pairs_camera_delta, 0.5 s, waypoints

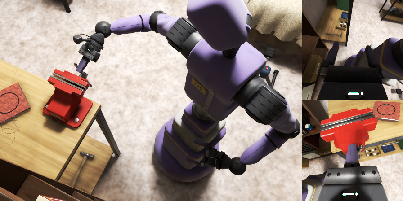R -275 -121 996, -52 85 6, -82 -52 23, 0. L 169 204 1037, -84 -22 49, 42 -85 33, 68. Camera 1819, 0 -42 -91

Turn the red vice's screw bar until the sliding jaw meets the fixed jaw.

R: position x=-54 y=+1 z=+62 rotation rx=+0.0 ry=-0.1 rz=+0.5 | L: position x=+0 y=+0 z=+0
